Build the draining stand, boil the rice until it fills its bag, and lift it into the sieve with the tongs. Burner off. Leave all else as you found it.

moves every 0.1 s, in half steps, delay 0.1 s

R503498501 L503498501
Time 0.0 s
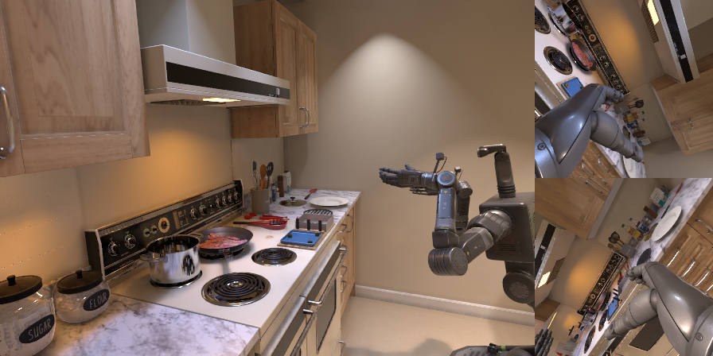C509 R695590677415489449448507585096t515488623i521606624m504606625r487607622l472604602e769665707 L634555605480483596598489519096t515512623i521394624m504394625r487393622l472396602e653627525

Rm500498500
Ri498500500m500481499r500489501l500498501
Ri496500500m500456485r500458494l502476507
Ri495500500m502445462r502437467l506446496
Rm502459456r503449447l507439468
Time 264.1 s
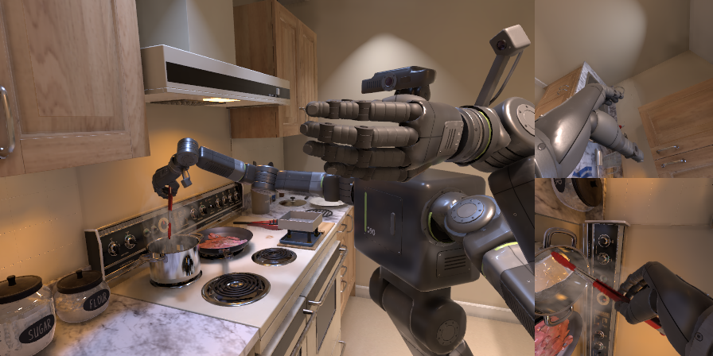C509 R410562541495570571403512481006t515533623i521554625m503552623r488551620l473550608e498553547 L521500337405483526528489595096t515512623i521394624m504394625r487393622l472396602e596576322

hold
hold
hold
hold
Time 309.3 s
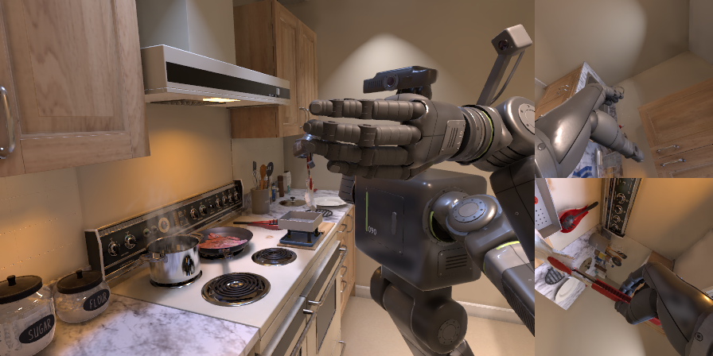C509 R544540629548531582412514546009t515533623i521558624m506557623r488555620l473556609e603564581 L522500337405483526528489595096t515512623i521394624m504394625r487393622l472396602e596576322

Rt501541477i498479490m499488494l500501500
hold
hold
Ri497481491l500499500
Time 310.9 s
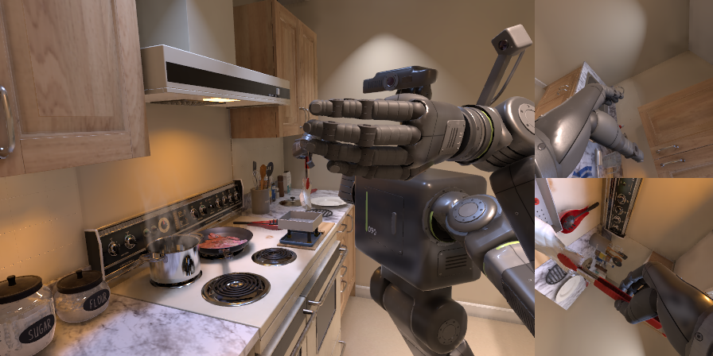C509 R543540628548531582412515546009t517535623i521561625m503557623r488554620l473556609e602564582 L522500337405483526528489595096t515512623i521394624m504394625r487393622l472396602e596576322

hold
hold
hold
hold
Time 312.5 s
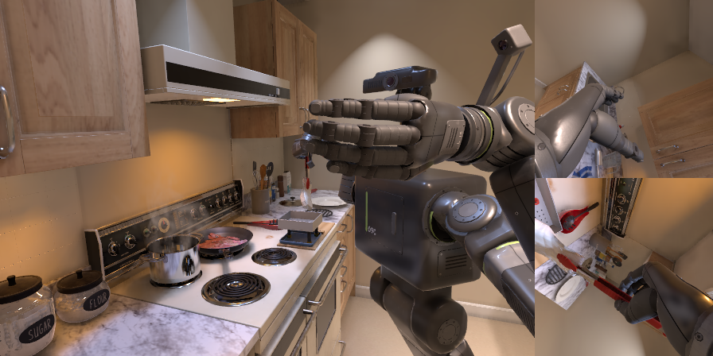C509 R543540628548531582412515546009t517535623i521561625m503557623r488554620l473556609e602564582 L522500337405483526528489595096t515512623i521394624m504394625r487393622l472396602e596576322

R508524509497500502500
R511536514495500503500
R512540516495500503500
R507544515495500503500
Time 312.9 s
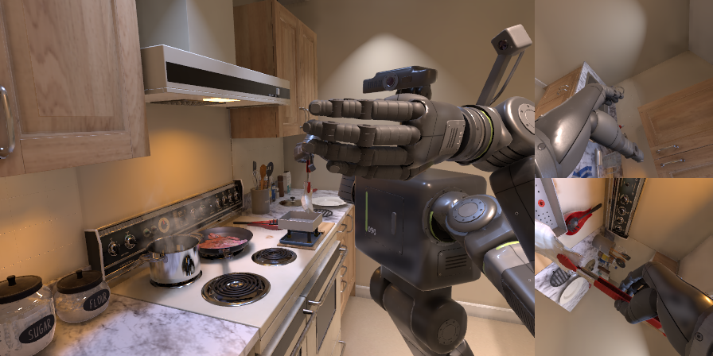C509 R545546631548534581412515546009t517535623i521561625m503557623r488554620l473556609e605567580 L522500337405483526528489595096t515512623i521394624m504394625r487393622l472396602e596576322

R500544512
R491542505498500501500
R486540504e503520493
R478536506e495518499
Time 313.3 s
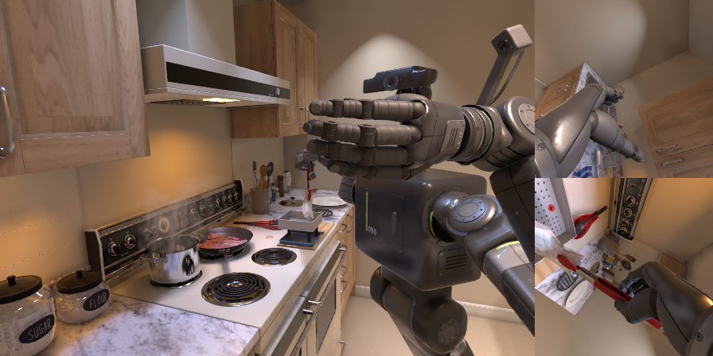C509 R545556633548536580412515546009t517535623i521561625m503557623r488554620l473556609e609571577 L522500337405483526528489595096t515512623i521394624m504394625r487393622l472396602e596576322

R473532509
R470526509
R470526509
R470528509t502538479i498472486l500501500
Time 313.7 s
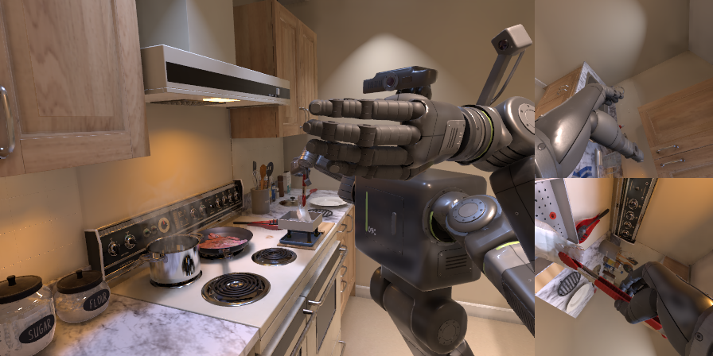C509 R540563636548536580412514546009t517535623i521561625m503557623r488554620l473556609e607573578 L522500337405483526528489595096t515512623i521394624m504394625r487393622l472396602e596576322

R473528509
R475528508
R476528507
R478526506
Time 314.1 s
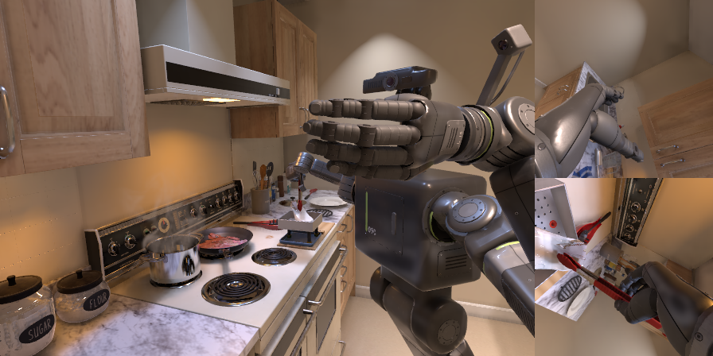C509 R535569638548536580412515546009t517535623i522561625m503557623r488554620l473557609e604574579 L522500337405483526528489595096t515512623i521394624m504394625r487393622l472396602e596576322

R481520504r500496499l500499500
R488512503
hold
hold
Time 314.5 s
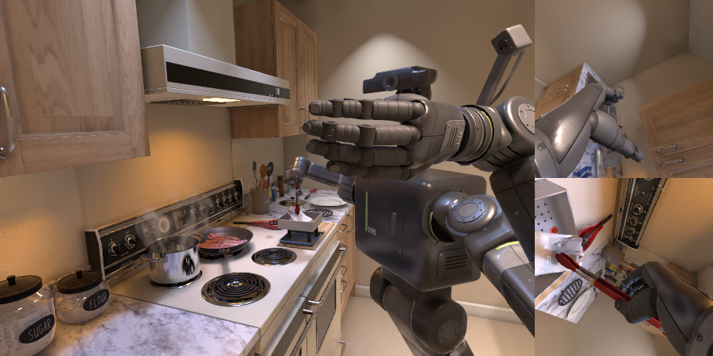C509 R532573639548536580412515546009t516535623i522561625m503557623r487554621l473556609e602574580 L522500337405483526528489595096t515512623i521394624m504394625r487393622l472396602e596576322

hold
Rt500521492i499485494m501494497r501497499
Rt499500500i500499500m500499500r500500501
Rt500499500i500501500m500501500r500501500l500501500
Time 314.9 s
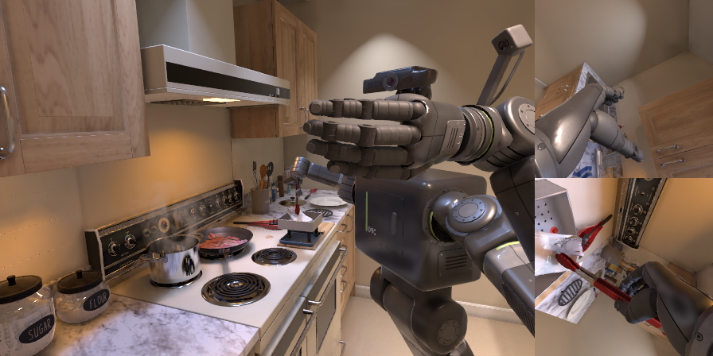C509 R532573639548536580412515545010t516534623i522561625m503557623r488554621l473556609e602574580 L522500337405483526528489595096t515512623i521394624m504394625r487393622l472396602e596576322

Rt500500499i500502500m500502500r500502500l500502500
Rt499501499i500501500m500502500r500503499l500503500
Ri500500499m500501499l500503500
R499490498r500501499
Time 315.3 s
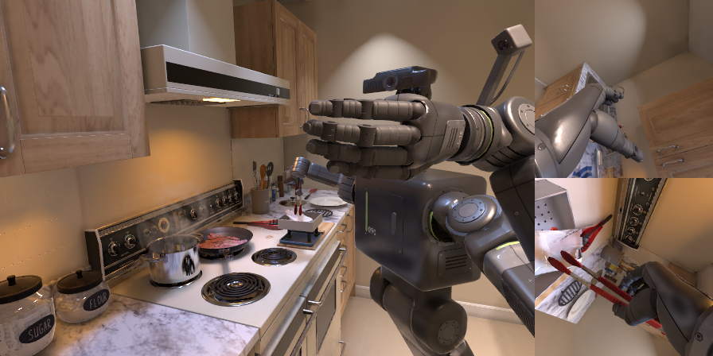C509 R532573639547536580412515545021t517527624i522565626m503561624r487558621l473559609e602574580 L522500337405483526528489595096t515512623i521394624m504394625r487393622l472396602e596576322

R499476498t499505498e490498503
R498458497t498505499i499496499m501501501r500502501l499502500e490496506
R498446497t498506499l499501500e485486509
R498440497t498506500e481482511
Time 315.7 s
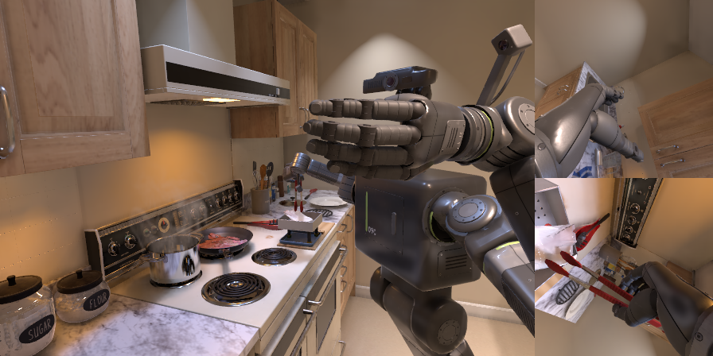C509 R532568639547536580412515545023t517527624i522566625m503563624r487560621l473561609e601574580 L522500337405483526528489595096t515512623i521394624m504394625r487393622l472396602e596576322

R498436497r500498499e479480512
R499442498m500499500e483484510
R499452498e486486508
R497468499e487492506
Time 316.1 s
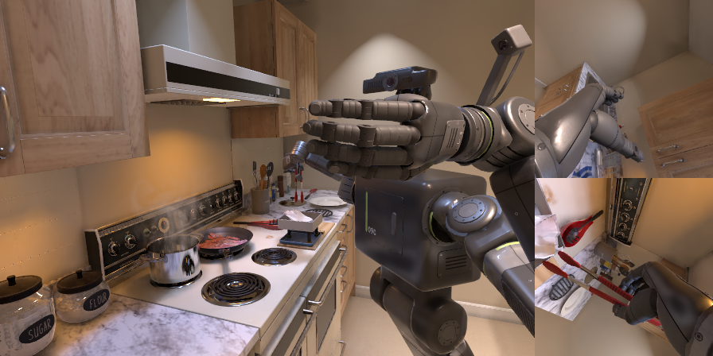C509 R533556639547536580412515545023t516527625i522566625m504564625r487561621l472561609e597570583 L522500337405483526528489595096t515512623i521394624m504394625r487393622l472396602e596576322

Re495496503
Rt500506499m500498500r501500500
R498498497
hold
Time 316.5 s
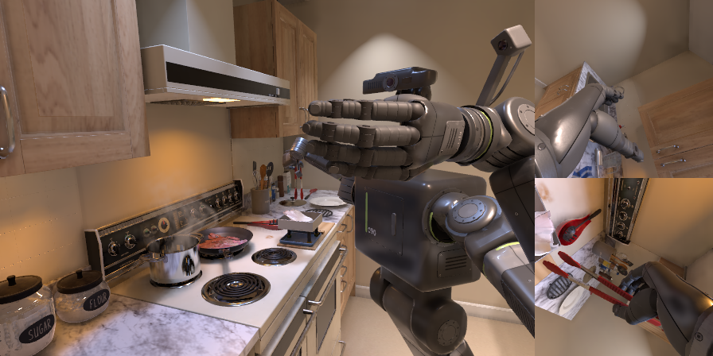C509 R532554639548536580412515545023t516527625i522566625m504564625r488561621l472561609e596569584 L522500337405483526528489595096t515512623i521394624m504394625r487393622l472396602e596576322

R498494497t501509498i499495499m500498499r500499500
R497488499t502523492i499488497m500494497r500497499
R497480502502500499500t504536484i499480493m501490495r500495498
R494478509509498495500t504539480i499476491m501488495
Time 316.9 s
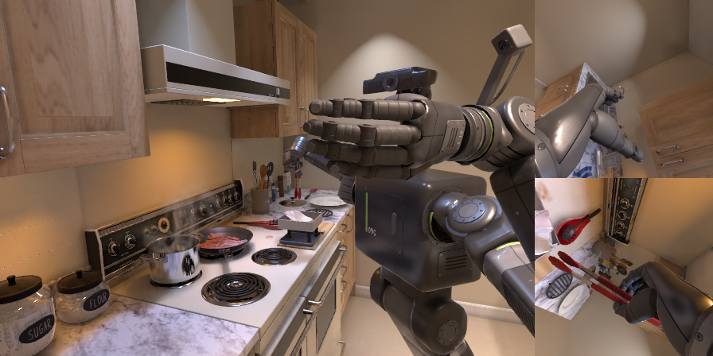C509 R532552639548536580412515545011t517536623i521563625m504561624r488559621l472561609e596568584 L522500337405483526528489595096t515512623i521394624m504394625r487393622l472396602e596576322

R490484518516496492500t503529484i499478490m501490495r500497499
R486490532526494489500t503529484i498476490m500488495l500498500
R485494542531492486500t502530484i498475490m500487495
R483494545533490485500l500497500
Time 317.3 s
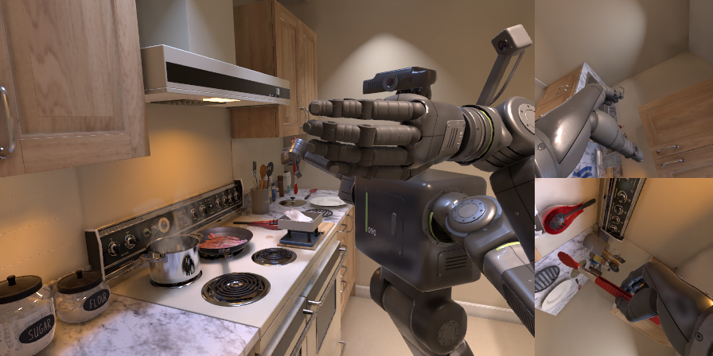C509 R530549645547522586412514545005t519540621i517562625m504558623r488556620l472560609e596566584 L522500337405483526528489595096t515512623i521394624m504394625r487393622l472396602e596576322

R480496545533490485500i502473489m501490496r500499500e513502494
R478498541535488484500e513502494
R477498535535488484500t499531483i496476489m501489494r500497499e513504494
R474500527532486483500
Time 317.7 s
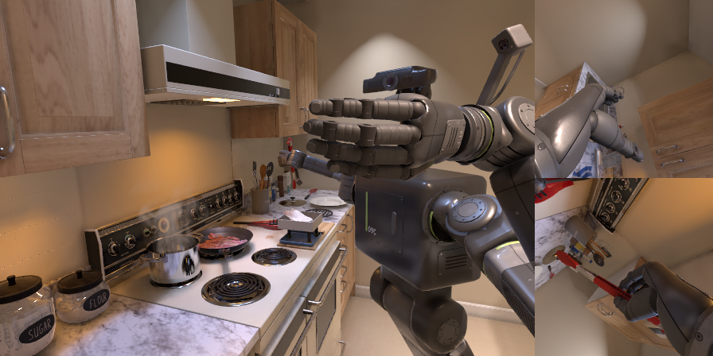C509 R526548655541496591410514541005t521540622i522561626m503558624r488556620l472558609e599566583 L522500337405483526528489595096t515512623i521394624m504394625r487393622l472396602e596576322

R473498521531484481500
R471500513530484480500t498530483i501474488m502491495r500499500
R468502510529482478500
R464502503526482477500
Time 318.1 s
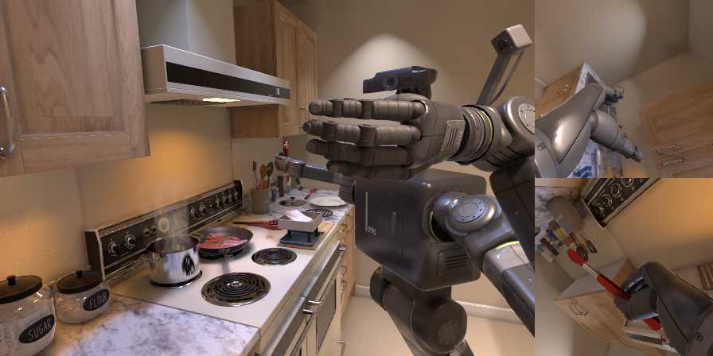C509 R520547659529471591408518535004t521540622i520561625m503557623r488554619l472558609e600566582 L522500337405483526528489595096t515512623i521394624m504394625r487393622l472396602e596576322

R462502499524480478500t497531483i498475489m501489495r501498499
R461504493524480478500
R462504491523480477500
R459504487522480475500i496477490r500496499
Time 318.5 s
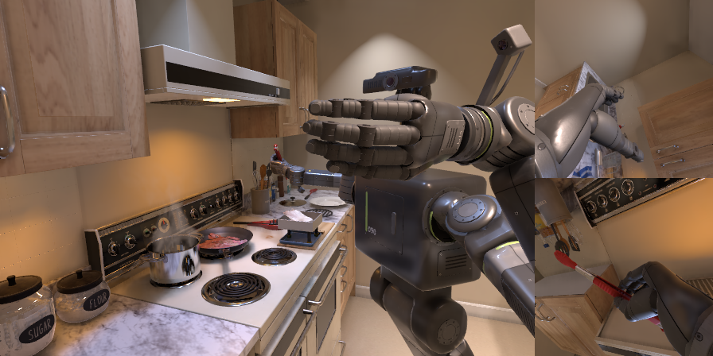C509 R512548659511452587407527526005t520539622i523561626m504558624r488556620l472558609e601565582 L522500337405483526528489595096t515512623i521394624m504394625r487393622l472396602e596576322

R460506484522480475500
R460508480522478475500
R461510479519478474500t496531483i495478490m500488494r501494498
R464512480519478474500
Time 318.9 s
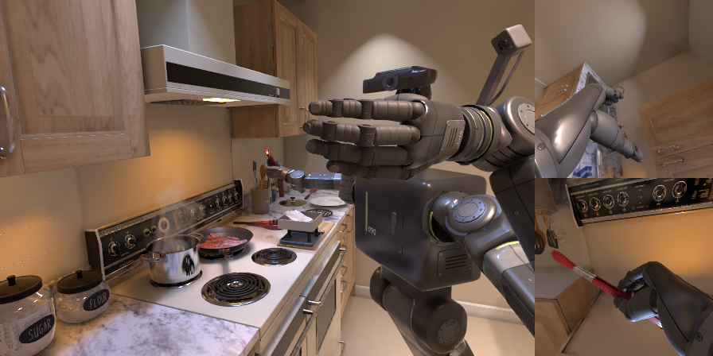C509 R503549656488439578410540518005t520539622i524560625m504558624r488556621l472558609e601565582 L522500337405483526528489595096t515512623i521394624m504394625r487393622l472396602e596576322

R465514477519480474500e501514497
R466516474518480472500i503474488
R466518474517480474500
R467520473516478472500
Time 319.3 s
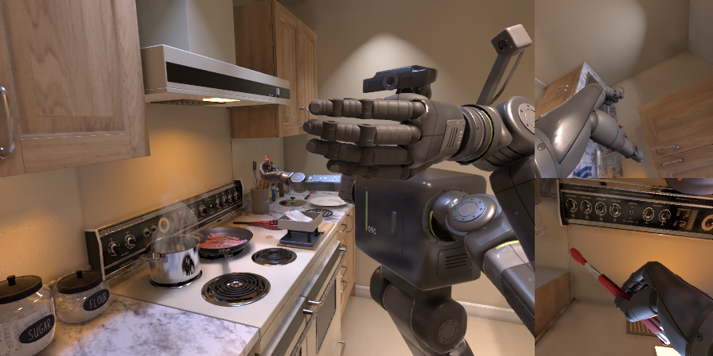C509 R495553651465434566417554511005t519539622i519561625m503556623r489552620l472558609e601566582 L522500337405483526528489595096t515512623i521394624m504394625r487393622l472396602e596576322

R468522470516478472500t496531483i499477489m502490494r500496498
R469524468517478471500t496532483i497479491m502490495
R470526467516480472500i499478490
R473526467515480470500i504474488
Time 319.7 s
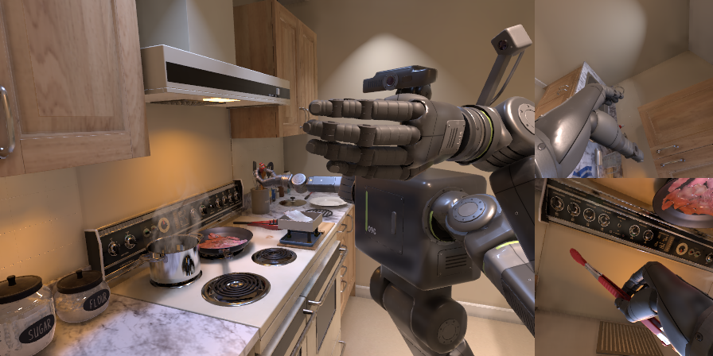C509 R488558644443436552428569506005t518539622i516560625m504556623r488551619l472558609e601569581 L522500337405483526528489595096t515512623i521394624m504394625r487393622l472396602e596576322

R472528465515480470500
R475528466515480470500
R476526468514482468500i500477489m500490494
R479526469514482468500i500478490
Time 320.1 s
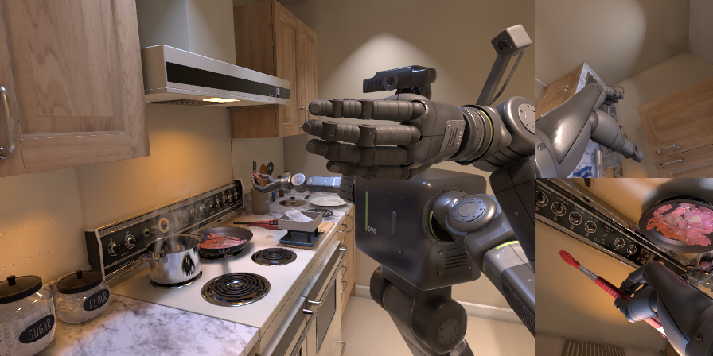C509 R483565637424446536443582505005t518538623i520560625m505557624r488553620l472558609e601570581 L522500337405483526528489595096t515512623i521394624m504394625r487393622l472396602e596576322

R481526469514482468500i498480491
R487526471514484468500t498534482i495485494m500490495r501494497
R490524471515484467500i497483493
R491524473515484467500i498481492m501491495
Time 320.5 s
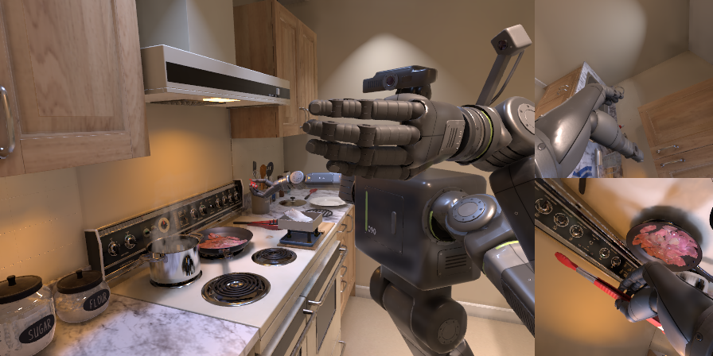C509 R479572631410462522463593508006t516537623i522560625m503557623r488554620l472558609e600563583 L522500337405483526528489595096t515512623i521394624m504394625r487393622l472396602e596576322

R493524474515486467500i498479491r500496498
R496524474514488466500
R499524475514488466500
R503522477514488466500
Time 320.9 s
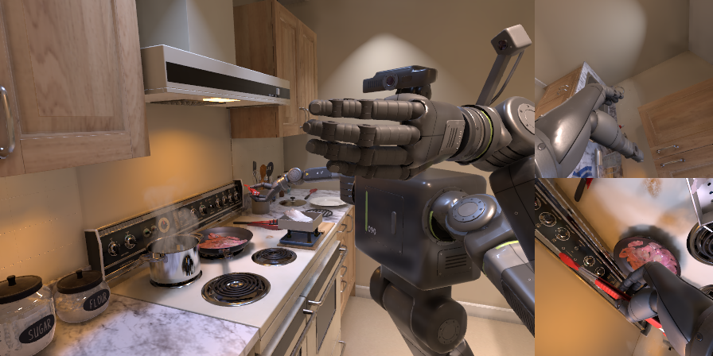C509 R478578626402483509485598515006t516537623i521560625m504557623r488554619l472558609e599554584 L522500337405483526528489595096t515512623i521394624m504394625r487393622l472396602e596576322

R504522479514488466500
R506518480515490467500e486456499
R506516480515492467500e483456499
R507510481517494466500e484450496
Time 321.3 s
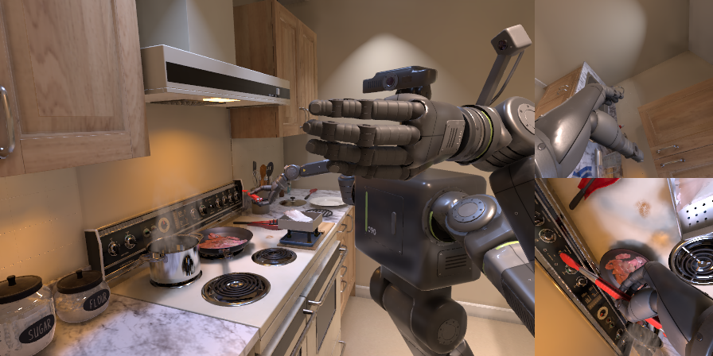C509 R479584621400507501507597525006t516537623i520560625m504557623r488554619l472558609e596543584 L522500337405483526528489595096t515512623i521394624m504394625r487393622l472396602e596576322

R507506481520494467500
R508502483520494467500
R510498485520496467500
R510494485521498469500
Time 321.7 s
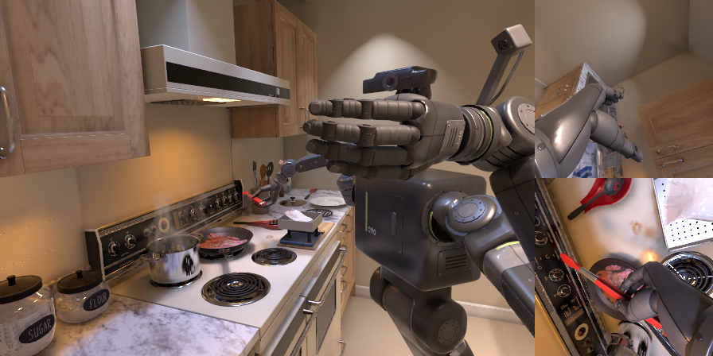C509 R482587618405530499528588538006t516537623i520560625m504557623r488553619l472558609e592533583 L522500337405483526528489595096t515512623i521394624m504394625r487393622l472396602e596576322

R511490487521498469500
R513482487524498469500
R514478489525500471500
R514474489526502470500
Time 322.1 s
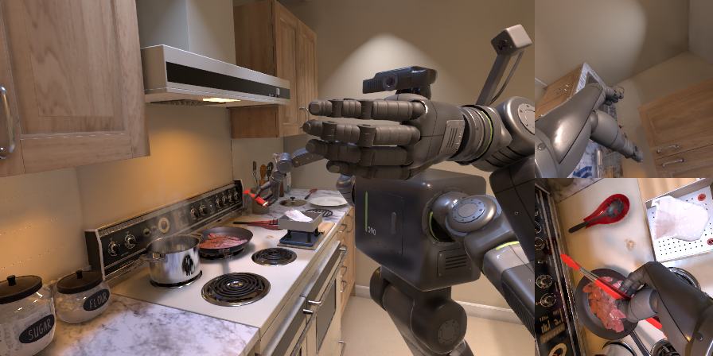C509 R485585616414551505546573551006t516537623i520560625m504557623r488553619l472558609e587524581 L522500337405483526528489595096t515512623i521394624m504394625r487393622l472396602e596576322

R514474492525502471500t499532483i500478490m501491496r501495498e477466488
R514472492525502471500e477470488
R514474492526502473500t499533483i497482492
R511478491523502477500t501536481i492494498r500493496
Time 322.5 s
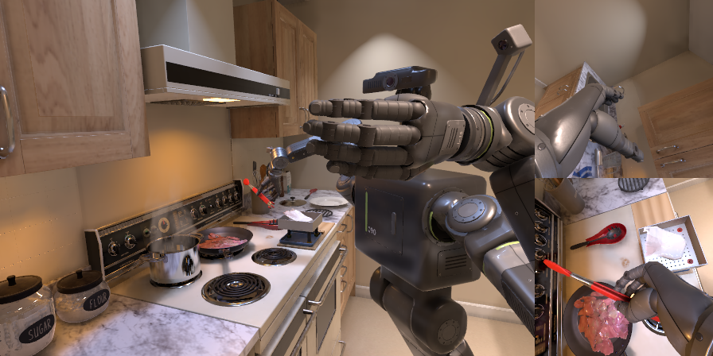C509 R489581615426565516559552562006t515534624i530555624m505556623r488556621l472558609e582516578 L522500337405483526528489595096t515512623i521394624m504394625r487393622l472396602e596576322

R509480492519502481500
R504488495510502489500t504535482i496486494
R501494497504500495500t502531484i496477490m500490495r501495498
hold
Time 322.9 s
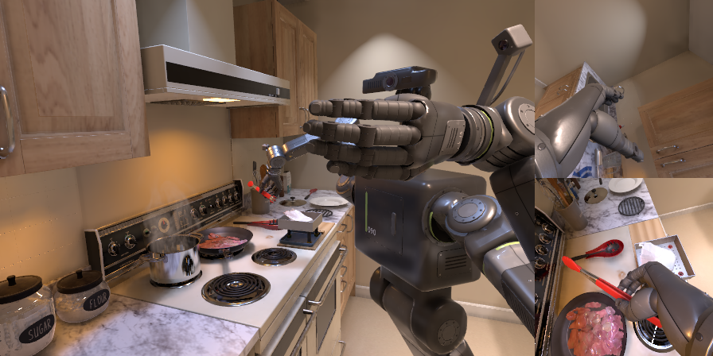C509 R491578614434571525565538566006t516539623i523562626m504558624r487554619l472558609e578511576 L522500337405483526528489595096t515512623i521394624m504394625r487393622l472396602e596576322

R499498498500500500500
Ri500474488
B499499501
B495496502
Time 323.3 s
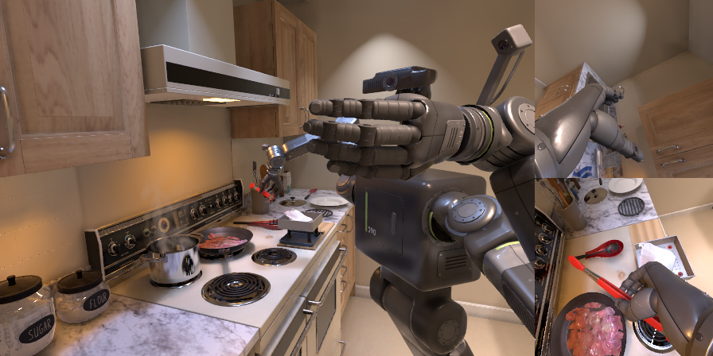C509 R491578614434571525565538566006t517538623i521562626m503557623r488552618l472558609e578511576 L522500337405483526528489595096t515512623i521394624m504394625r487393622l472396602e596576322

Ri498477490m501492496 B490492505
B484488508
Ri500476489 B479483511
Rt501533483i504471486m501489496l500497500 B474479513
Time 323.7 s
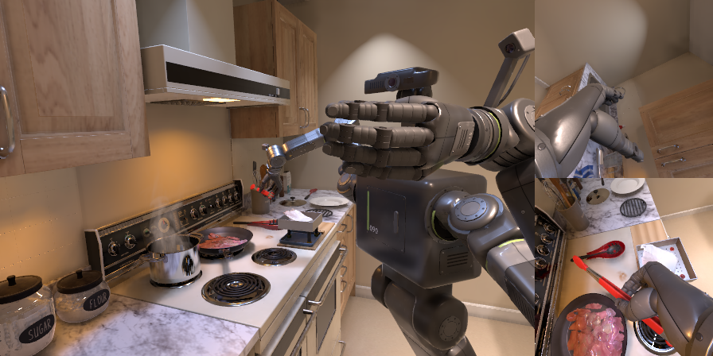C509 R491578617434571524564537567005t517539623i515561625m503556623r488551618l472558609e579511580 L527500340404483524526488596096t515512623i521394624m504394625r487393622l472396602e601576326

Rt500533483i502471487 B469476515
Ri497478491 B465473518
R501500502t500536481m501491496 B461469520
Ri500477490 B457465522
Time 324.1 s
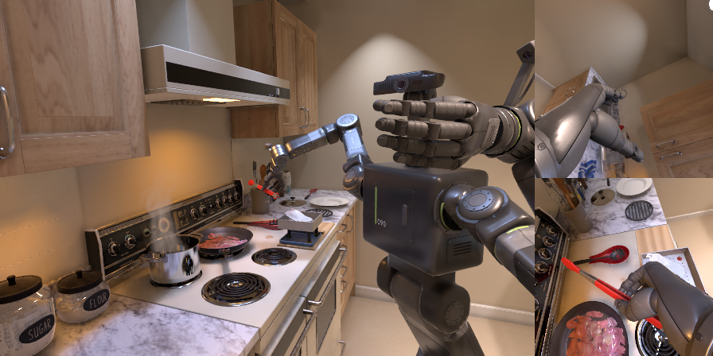C509 R493578627433571520561537570005t517537623i517559625m503556624r488552618l472555609e583511593 L544500353403483519521489597096t515512623i521394624m504394625r487393622l472396602e616576340

R499500503i504471486 B454463523
B451461525
Rt499534482i500475488m501489495 B448459526
B446456527
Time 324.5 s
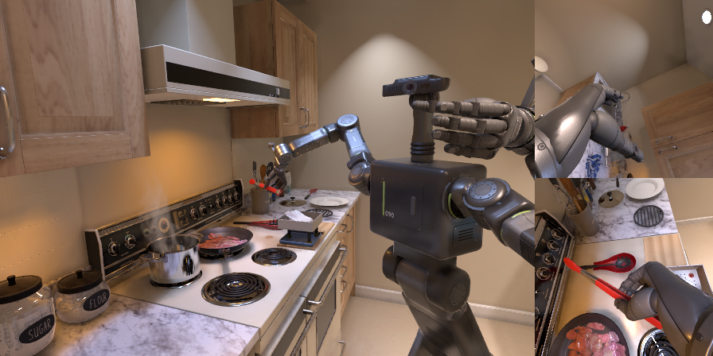C509 R496578642432571515555537574005t518538624i520560626m504556624r488552618l472555609e587511614 L565500372402483512514489598096t515512623i521394624m504394625r487393622l472396602e638576364

B445455528
B444455529
B444454529
B445455528
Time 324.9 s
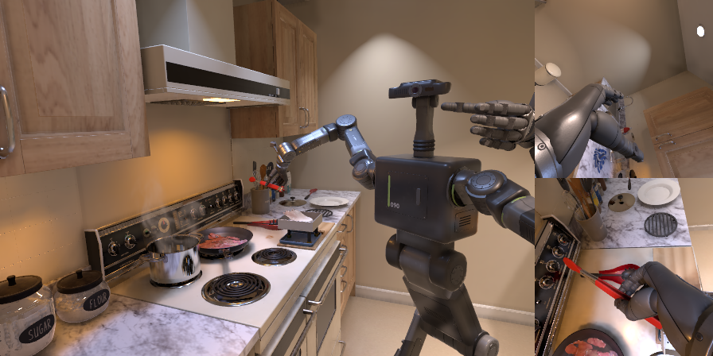C509 R497578660430571509549538579005t518537624i520560626m505556624r488552618l472555609e590511639 L590500397402483504506489599096t515512623i521394624m504394625r487393622l472396602e662576395

B444455528
B445456528
B448457527
Rm500489493r500498499 B450459526
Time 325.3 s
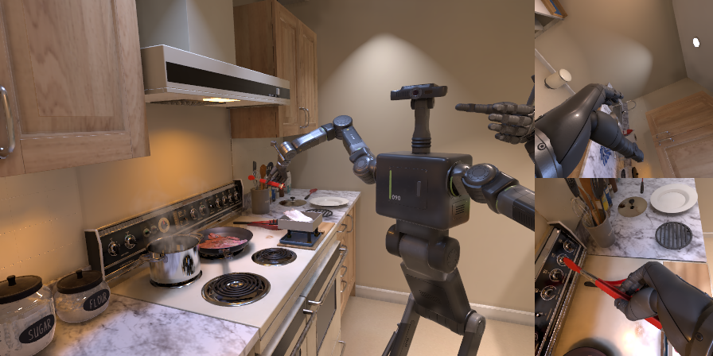C509 R496578678430571503542538583005t518537624i520560626m505556624r488552618l472555609e591511665 L612500424402483495497489599096t515512623i521394624m504394625r487393622l472396602e684576428

B451461524
B455464523
Rm501490495 B459467521
B462470519
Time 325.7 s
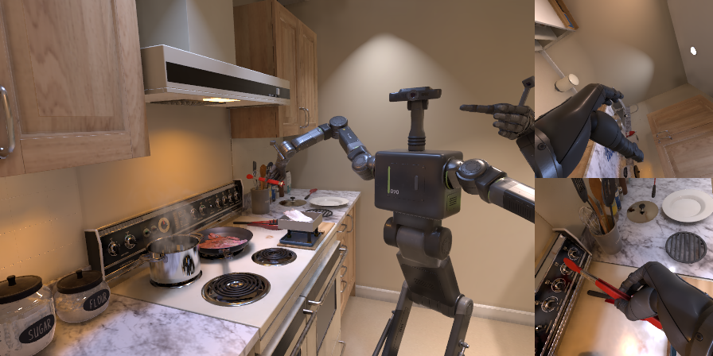C509 R494578693430571498536538585005t517538624i520560626m504556624r488552618l472555609e590511687 L628500448402483488490489599096t515512623i521394624m504394625r487393622l472396602e700576458

B466474517
B471477515
B476481512
B481485509
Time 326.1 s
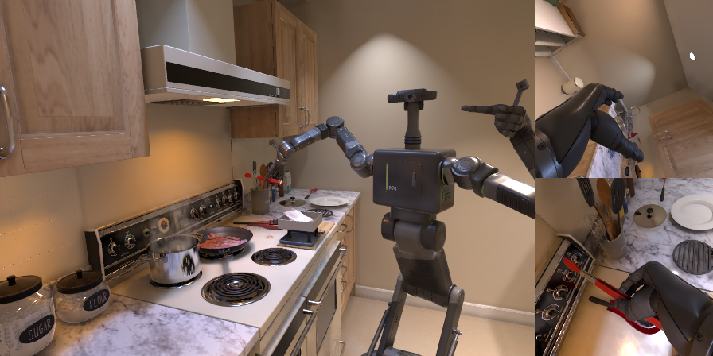C509 R493578703430571494531538587005t517538624i520560626m504556624r488553618l472555609e588511703 L639500465403483483485489598096t515512623i521394624m504394625r487393622l472396602e711576480

B486489507
B492493505
hold
hold
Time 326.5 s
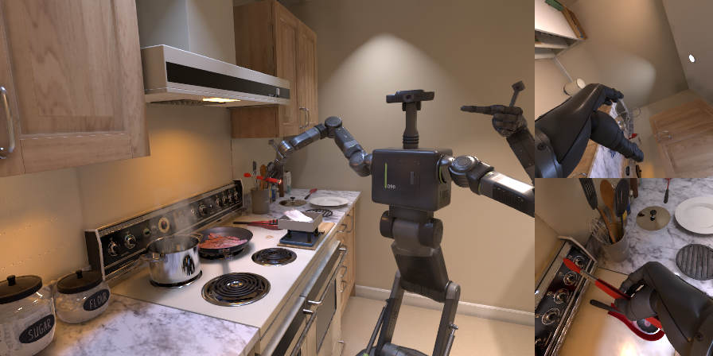C509 R492578707430571493530538588005t517538624i520560626m504556624r488553618l472555609e587511710 L642500471403483481483489598096t515512623i521394624m504394625r487393622l472396602e715576489

hold
hold
hold
hold
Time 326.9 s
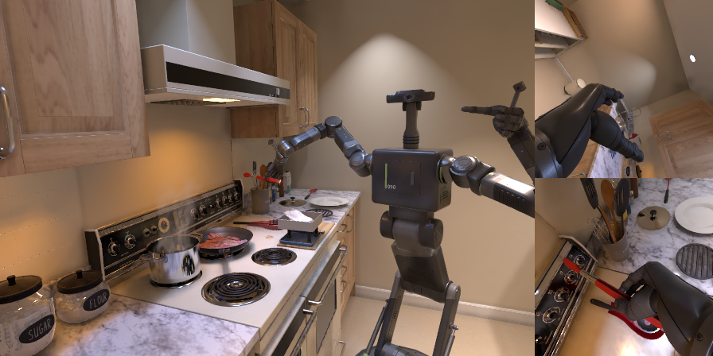C509 R492578706430571493530537588005t517538624i520560626m504556624r488553618l472555609e587511710 L642500470403483481483489598096t515512623i521394624m504394625r487393622l472396602e715576489

hold
hold
hold
R500512500502498496500
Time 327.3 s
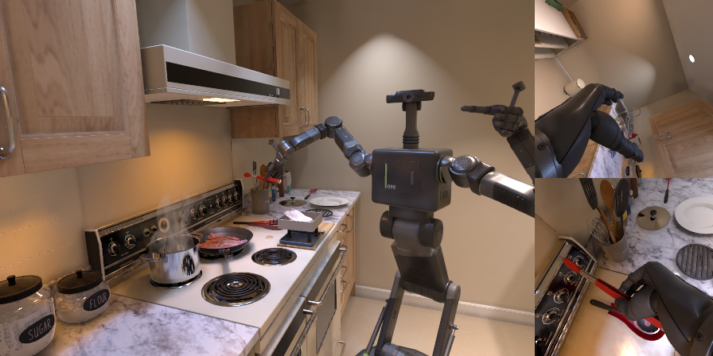C509 R492578706430571493530538588005t517538624i520560626m504556624r488553618l472555609e587511710 L642500471403483481483489598096t515512623i521394624m504394625r487393622l472396602e715576489

R504530507506498491500
R508554516511496484500
R511574522514494477500
R513590525515494475500
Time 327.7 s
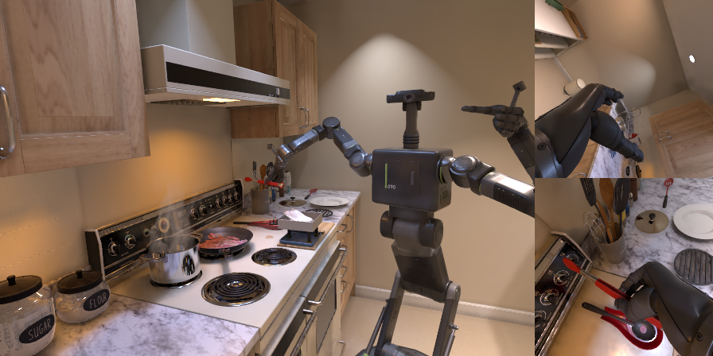C509 R493587709436577496531530590005t517538624i520560626m504556624r488553618l472555609e585512710 L642500471403483481483489598096t515512623i521394624m504394625r487393622l472396602e715576489

R512594528517494474500
R512596528518494472500
R514596527518492472500
R512588523516494476500
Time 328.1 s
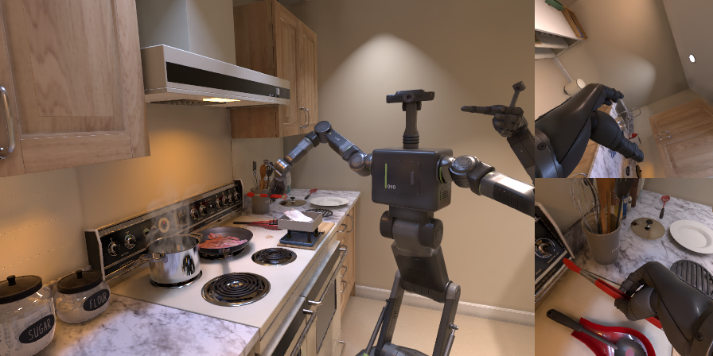C509 R497607715452588503530514594006t517538624i520560626m504556624r488553619l472555609e574517708 L642500471403483481483489598096t515512623i521394624m504394625r487393622l472396602e715576489

R510582520514494480500
R507570512510496485500
R506556506506498491500
R503550501
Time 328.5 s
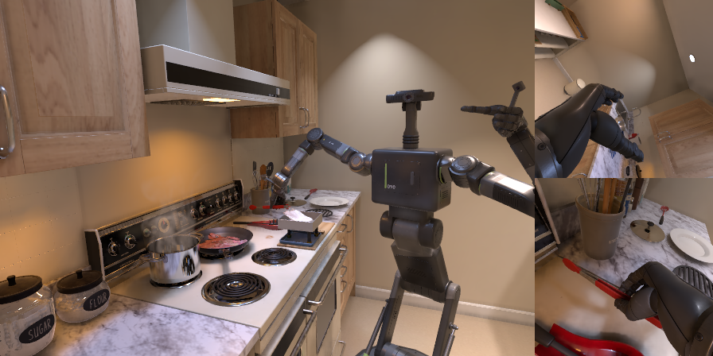C509 R499624720464593508528502596006t517537624i520560626m504556624r488553619l472555609e565526706 L642500471403483481483489598096t515512623i521394624m504394625r487393622l472396602e715576489

R502548499
R501542497
R501534497
R499518498
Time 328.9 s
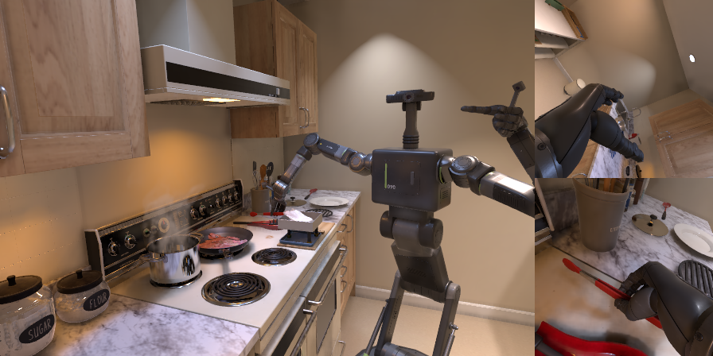C509 R499634720465593509528501596006t517537624i520560626m504556624r488553619l472555609e560532706 L642500471403483481483489598096t515512623i521394624m504394625r487393622l472396602e715576489

hold
R501496497
hold
hold
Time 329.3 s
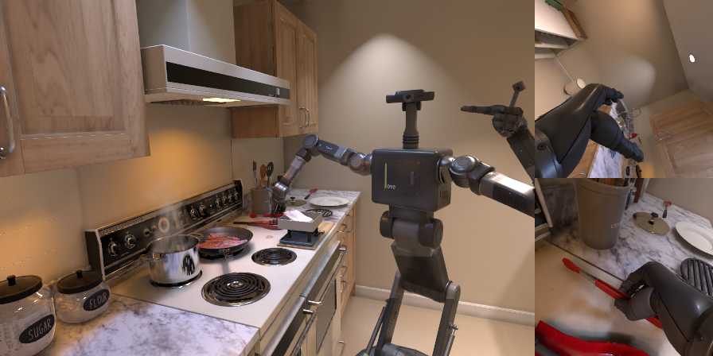C509 R499636720465593509528501596006t517537624i520560626m504556624r488553619l472555609e559534706 L642500471403483481483489598096t515512623i521394624m504394625r487393622l472396602e715576489

hold
R499504498t498532484i500478490m500491496r500499500
R499512498t496525489i500482493m500493497
R502516499t496518493i501485495m500495498r500501500
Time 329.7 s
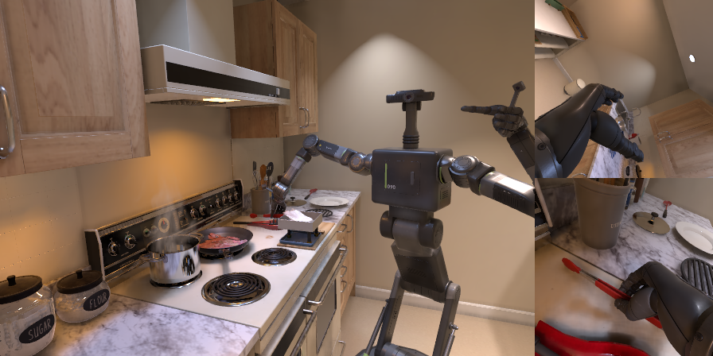C509 R499636720465593509528501596006t517537624i519560626m503556624r488553619l472555609e559534706 L642500471403483481483489598096t515512623i521394624m504394625r487393622l472396602e715576489

R502514499t497512496i501490497m501497499
R499508498t499505498i500497499m500499499r500499500
Rt501501499i499502500m500500499r500499500l500501500
Rt501501499i499503500m500501499l500502500
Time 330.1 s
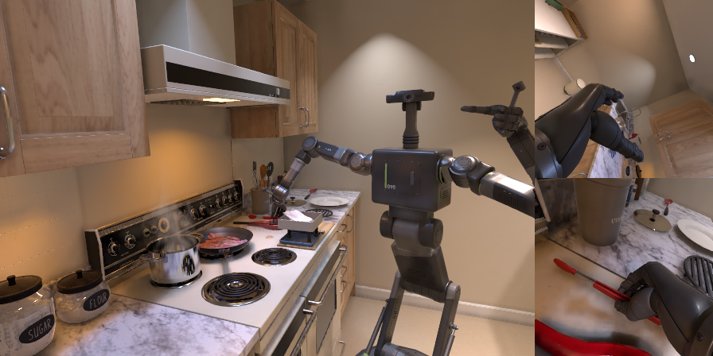C509 R499639720465593509528501596009t515535624i521559626m504557625r487555620l472555609e558537706 L642500471403483481483489598096t515512623i521394624m504394625r487393622l472396602e715576489

Rt501501499i499503500m500501500r500501499l500503500
Rt500502499i499502500m500501500r500501499l500503500
Rt499499499i499504500m500504500r500505500l500507500
Rt499494499i500509499m500511500r500509500l500512500
